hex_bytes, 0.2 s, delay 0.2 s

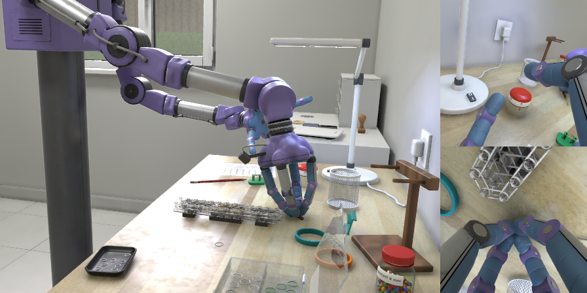R 189 368 982, 21 95 -21, 38 12 92, 3, tips 0 -10 180, 12 -1 180, -1 13 181, -12 0 180. L 217 235 1386, 58 -6 -81, -45 -86 -26, 45, tips 0 32 179, 146 0 158, 0 -32 179, -146 0 157. Camera 1130, 0 22 98, 100 -2 0

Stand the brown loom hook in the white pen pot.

8198127D4800800800FFF80080080080880E808800800800800800800800800800800800800C55800800800800800800800800800800800800
